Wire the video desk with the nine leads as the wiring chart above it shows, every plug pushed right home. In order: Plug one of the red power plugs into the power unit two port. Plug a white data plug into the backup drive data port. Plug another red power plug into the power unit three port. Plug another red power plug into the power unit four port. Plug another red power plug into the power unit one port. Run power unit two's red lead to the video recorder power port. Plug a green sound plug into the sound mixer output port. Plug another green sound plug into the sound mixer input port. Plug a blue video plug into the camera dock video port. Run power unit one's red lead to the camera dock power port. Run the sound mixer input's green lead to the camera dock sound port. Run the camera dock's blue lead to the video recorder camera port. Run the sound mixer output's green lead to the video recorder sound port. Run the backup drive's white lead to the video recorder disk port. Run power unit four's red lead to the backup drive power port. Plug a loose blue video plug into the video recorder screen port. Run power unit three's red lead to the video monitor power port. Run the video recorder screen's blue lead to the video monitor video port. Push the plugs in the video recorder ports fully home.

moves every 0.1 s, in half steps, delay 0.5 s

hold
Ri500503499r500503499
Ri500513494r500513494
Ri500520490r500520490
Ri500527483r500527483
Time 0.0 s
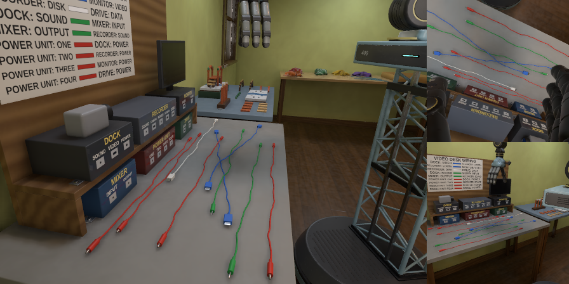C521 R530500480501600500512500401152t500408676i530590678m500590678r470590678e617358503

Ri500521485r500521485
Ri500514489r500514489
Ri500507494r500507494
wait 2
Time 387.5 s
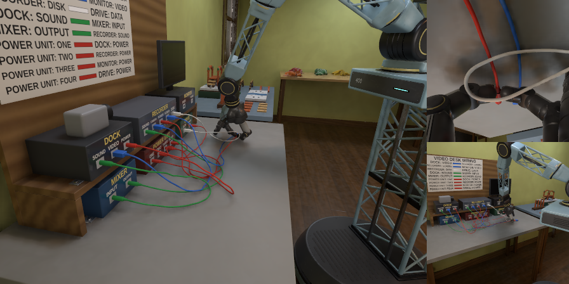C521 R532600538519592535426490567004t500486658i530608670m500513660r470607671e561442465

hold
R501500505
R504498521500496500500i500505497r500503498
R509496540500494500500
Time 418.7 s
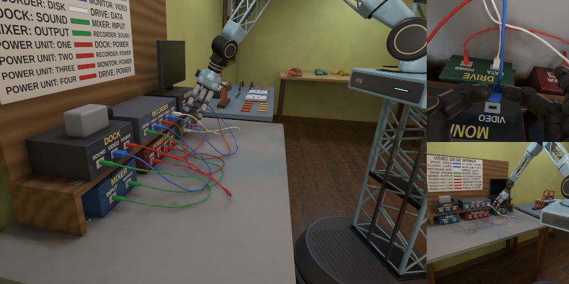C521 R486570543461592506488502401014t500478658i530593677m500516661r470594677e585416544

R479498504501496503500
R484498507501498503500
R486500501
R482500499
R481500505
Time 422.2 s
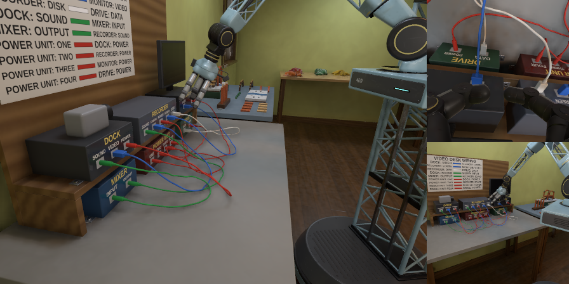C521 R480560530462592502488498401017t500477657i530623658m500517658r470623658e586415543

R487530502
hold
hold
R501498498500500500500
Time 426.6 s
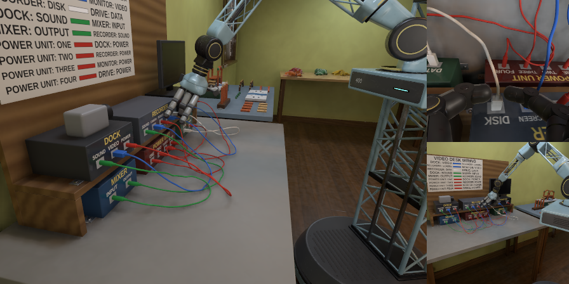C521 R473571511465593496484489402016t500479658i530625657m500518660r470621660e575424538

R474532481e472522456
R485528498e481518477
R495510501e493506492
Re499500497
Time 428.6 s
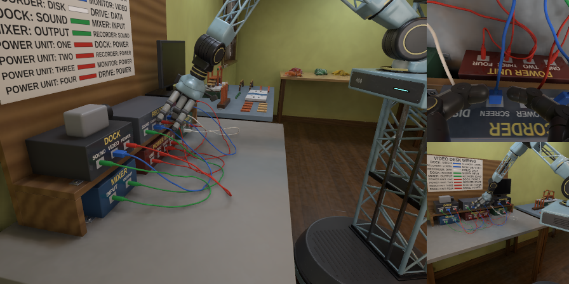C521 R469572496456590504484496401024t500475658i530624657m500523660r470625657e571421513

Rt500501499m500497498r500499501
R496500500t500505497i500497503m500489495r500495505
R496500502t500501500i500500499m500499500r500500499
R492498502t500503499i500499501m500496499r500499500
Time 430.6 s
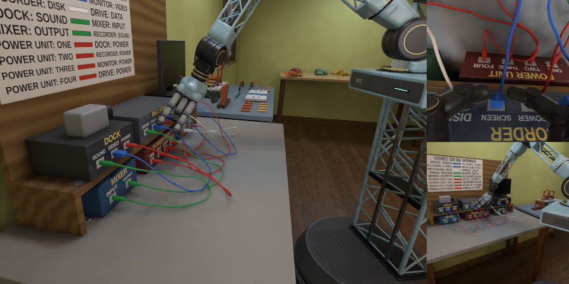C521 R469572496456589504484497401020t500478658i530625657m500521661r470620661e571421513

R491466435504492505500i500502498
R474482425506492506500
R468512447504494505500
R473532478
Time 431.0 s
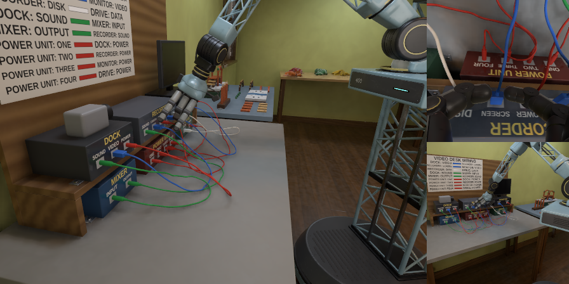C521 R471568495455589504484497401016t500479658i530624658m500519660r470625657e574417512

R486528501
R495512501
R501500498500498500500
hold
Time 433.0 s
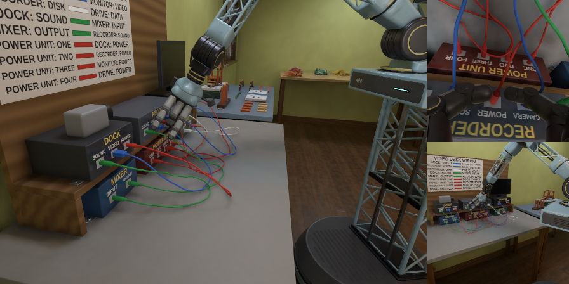C521 R466571481454589505491500400015t500480658i530623658m500518660r470625657e569421501

R496500500t500513493i500493506m500480488r500492506
R492500502500500500500t500510495i500492506m500487493r500492506
R488500505t500508496i500494504m500491496r500492506
R483498506t500506497i500495503m500494498r500492506
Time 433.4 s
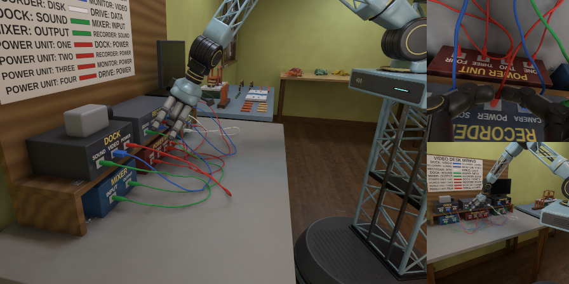C521 R466572482456590504491500400004t500484657i530621660m500512659r470624658e568423506

R480498507t500505498i500495503m500496499
Rt500504499i500493504m500497500r500492506
Rt500503499m500498500r500495504
R487500506t500501499i500501499m500500501r500496503
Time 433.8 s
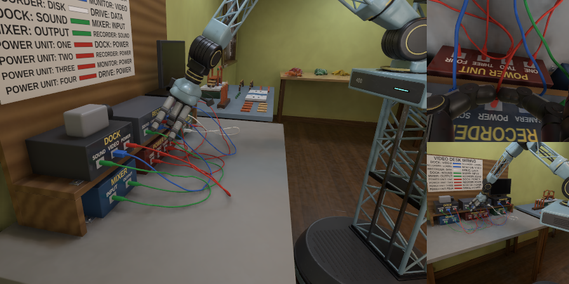C521 R465572482456590504491499400000t500486657i530612667m500509657r470619661e568424507

R490500506t500497500i500513491m500504502r500503498
R493500505t500494501i500516489m500507502r500505496
Rt500493501i500516488m500507502r500506495
R502502504t500492501i500513489m500505501r500505495
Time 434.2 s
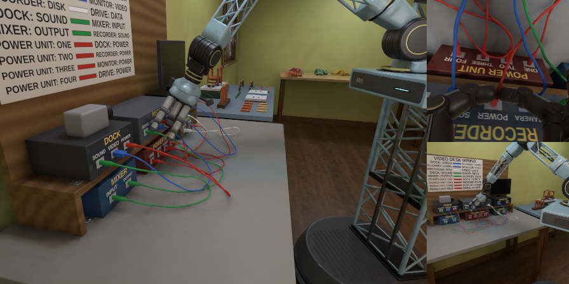C521 R465572481456590503491499400002t500486657i530605671m500511658r470617663e568424508

R510502503t500492501i500506494m500502500r500503497
R510502503t500493502i500501499
hold
Rt500496502
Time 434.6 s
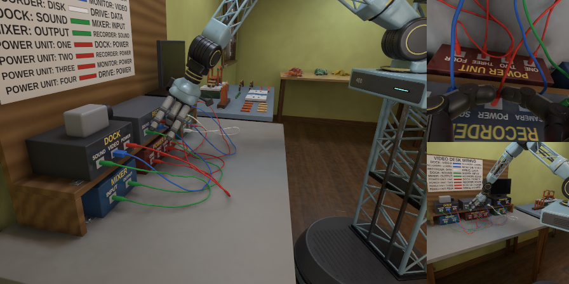C521 R464572481456590504490500400009t500484657i530621661m500517660r470622659e568424506

Ri500499501
hold
R502498504
R510486503
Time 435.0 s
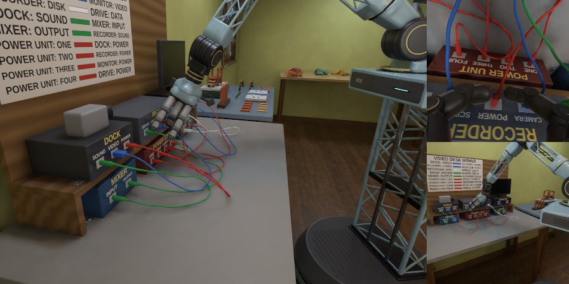C521 R466572481456590504490500400017t500479657i530626656m500518660r470625657e568423505

R514472496499500497500t500495501m500503500
R513456477501504494500t500495500m500505500
R503454454501506489500t500498499m500504500
R486468428503508486500t500500499
R474492425502510485500e466544483
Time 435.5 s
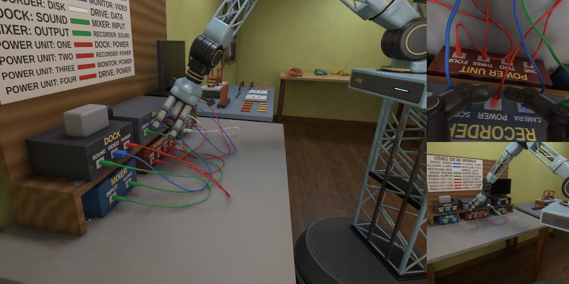C521 R467571482456590504490500400018t500477658i530625657m500518660r470625657e569422505

R469522453501508489500t500501500e462552485
R477536484
R487526499
hold
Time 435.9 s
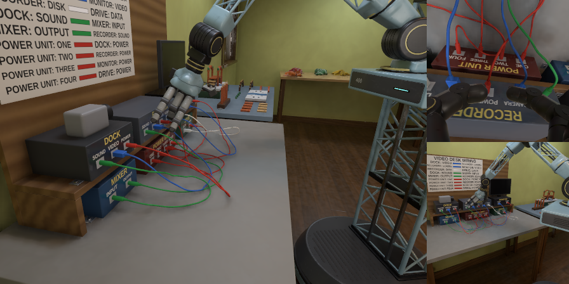C521 R468563475461592506488501401026t500473658i530625657m500523660r470625657e571419507

hold
hold
hold
R500512500
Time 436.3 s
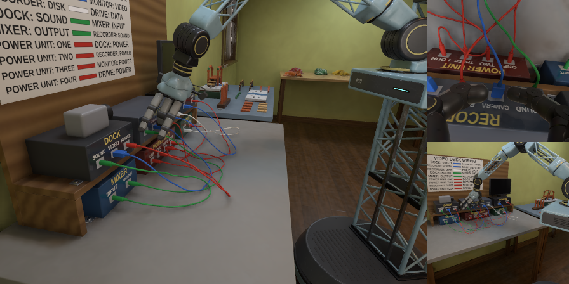C521 R462568467467594509483504401025t500474658i530625657m500523660r470625657e564429504

R500522500
R500520500
hold
hold
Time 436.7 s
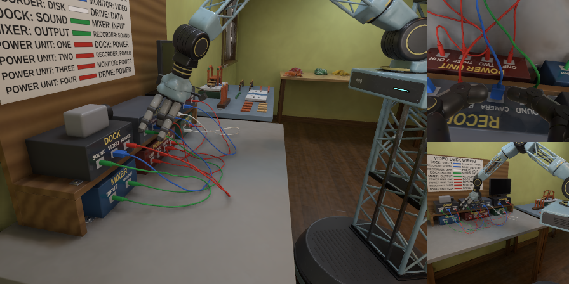C521 R462568467467594509483503401025t500474658i530625657m500523660r470625657e564429504

hold
hold
R504506500
R508512498t500502500m500498500
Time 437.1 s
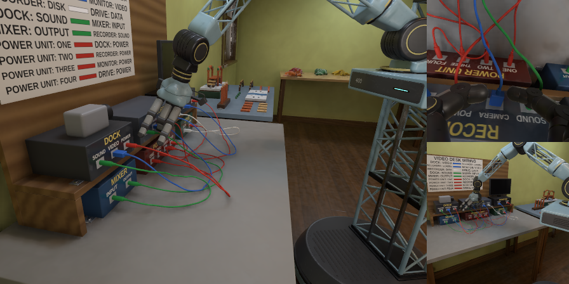C521 R462571467467594509483503401025t500474658i530625657m500523660r470625657e563431503

R505512499t500505500m500495500
Rm500495500
Rt500504500m500495500
R497500501t500503500m500495500
Rt500503500
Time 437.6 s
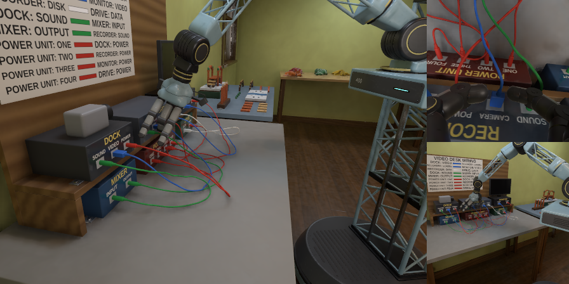C521 R463572467467594509483503401025t500475658i530625657m500523660r470625657e563431502

R497500501t500504500m500498500
R497498501t500501499i500499501m500497499r500499501
R496498500t500504497i500496504m500491495r500496504
R492498502t500505497i500493506m500490495r500493506
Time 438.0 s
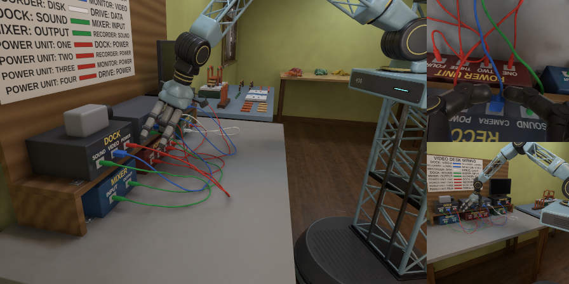C521 R463573467466594509483503401014t500479658i530625657m500517660r470625657e563431502

R491498504t500503499i500491508m500495498r500493506
R488496505i500490507m500496499r500492506
R486498504i500493505r500492506
R485498505i500494504r500492506
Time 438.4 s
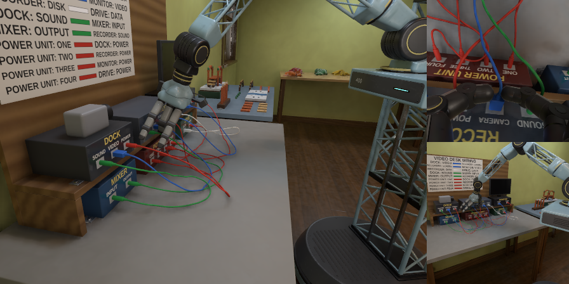C521 R462573467467594509483503401007t500482657i530624658m500513659r470624658e562432502

R483496506t500502500i500494504m500497500r500492505
Rt500501500i500498501m500498500
R484496504i500501499m500499500r500498501
R495498501t500500499i500506496m500500501r500505497
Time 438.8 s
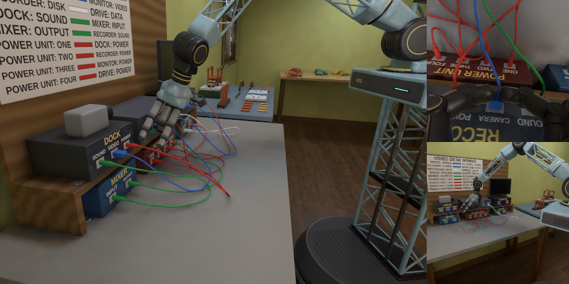C521 R462572467467594509484504401006t500482657i530611668m500512659r470614665e562432503

R506498501t500498500i500512491m500504501r500513491
R507500500t500497500i500514489m500506501r500515488
Ri500512491m500506501r500513490
R503500499m500504500
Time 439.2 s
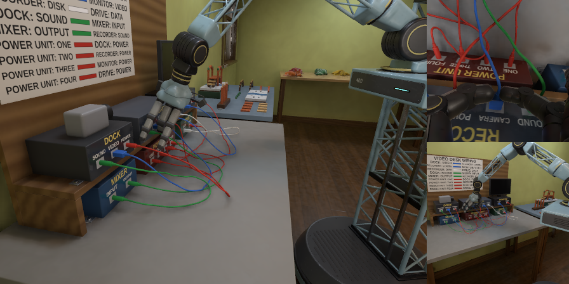C521 R462572467466594509484504401006t500482657i530607670m500512659r470606670e562432503

hold
hold
hold
R508486498
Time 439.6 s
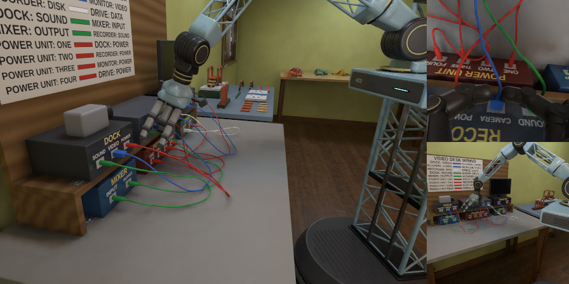C521 R463572467466594509483503401014t500480657i530622659m500517660r470622659e563431502

R518468497t500498500m500501500
R536444493t500495500m500505500
R552430490499498497500t500492501m500508500e543438513
R570430487498498496500t500489501m500510500e553432516
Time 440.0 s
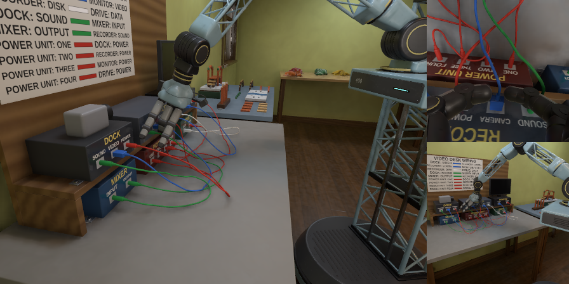C521 R463572467467594509483503401016t500479657i530624658m500519660r470625657e563431502

R584438486496500495500t500488500m500511500e557432517
R591442483492502493500t500488505m500512505e559436522
R589440482491500492500
R588440483492500491500t500495504m500505504
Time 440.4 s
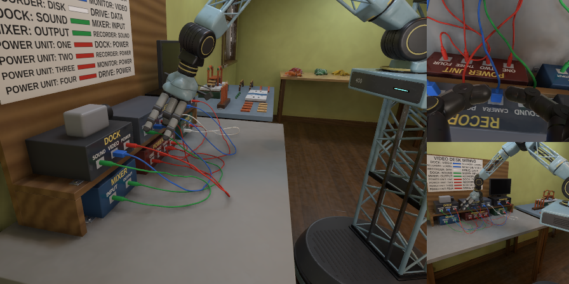C521 R468564466466594509484503401021t500477657i530624658m500522660r470625657e567425502

R587438481495500493500
R589440477496500495500
R584446481496500495500
R556472491
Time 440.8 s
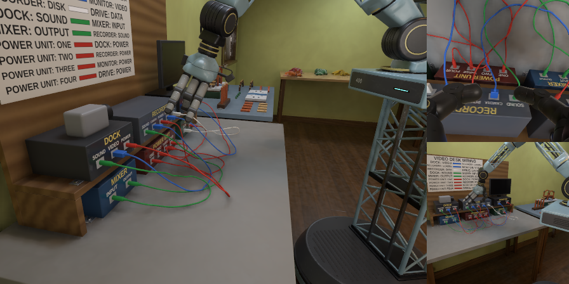C521 R488549462469595504484499401051t500462661i530624658m500537664r470625657e582407507

R523498497499500495500
R503510499
hold
hold
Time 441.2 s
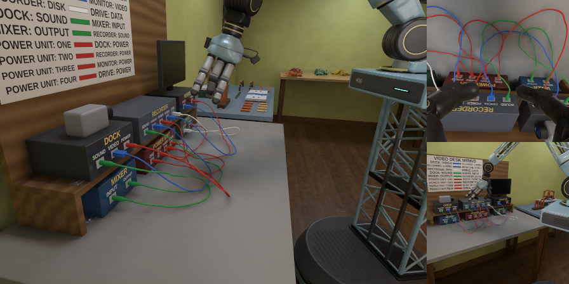C521 R504538458471596501484496401054t500461663i530624658m500538665r470625657e593397508

hold
R495522504
R489542512499500502500t500502497m500498497
R467550534t500506495m500495495
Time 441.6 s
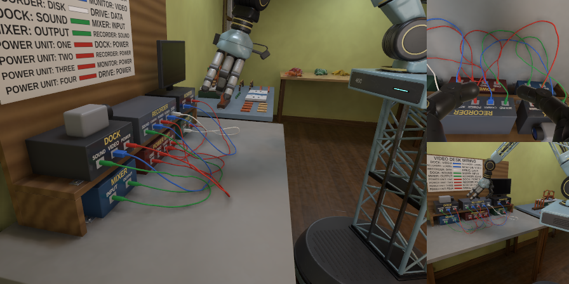C521 R509537457473596500484495401054t500461663i530624658m500538665r470625657e598394508

R447542557500500504500t500509496m500492496e462532527
R432532574501500505500t500510497m500490497e465534537
R430524578501500505500t500507499m500490499
R428528574501502510500m500495500
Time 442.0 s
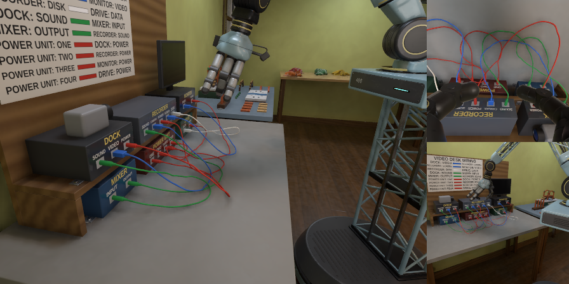C521 R508541458473596499484495401053t500461662i530624658m500537664r470625657e595396508

R430536570503502515500t500504501m500496500
R431534573504500516500t500505499i500500499m500496498r500498501
R431528573504500516500t500499500i500501499m500499500r500499500
R433536570503502515500t500501500
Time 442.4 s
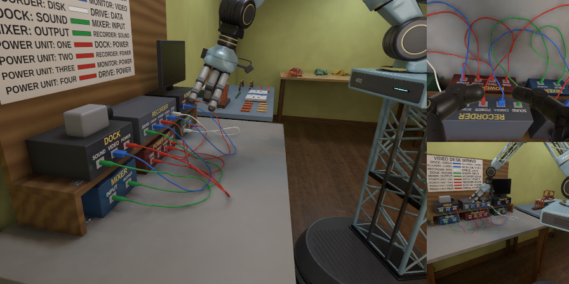C521 R495548472471596500484495401033t500471657i530624658m500527660r470625657e588403515

R435548557504502514500t500503498i500502499m500492497r500502498
R450554536t500501500i500503497m500500501r500505495e459542488
R468550516m500501501r500503497
R485530505m500504502
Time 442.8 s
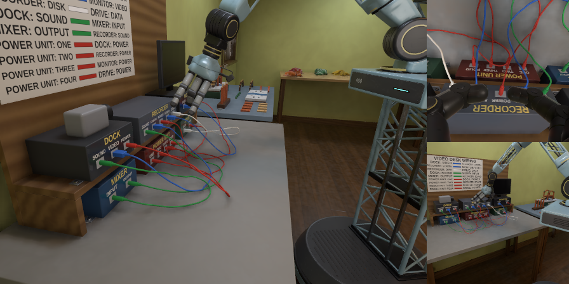C521 R480555487462592502484496401025t500475657i530621660m500523659r470621660e582409517

R495510497r500506495
hold
Rr500507493
R500502500r500503497
